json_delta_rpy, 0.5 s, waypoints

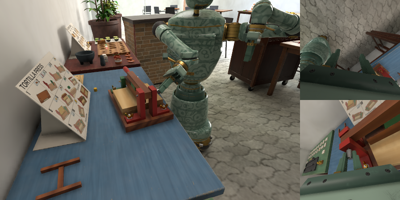R 767 -60 144, 76 -44 -48, -65 -57 -50, 17. L 457 298 212, 19 -6 -98, 93 -32 20, 60. Base. Camera 1395 115 483, -81 -29 -51, -32 95 -3

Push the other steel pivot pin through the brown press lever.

{"right": {"position": {"x": 6.7, "y": -7.4, "z": -0.6}, "grip": 0.00}, "left": {"position": {"x": 0.0, "y": -0.3, "z": 0.1}}}
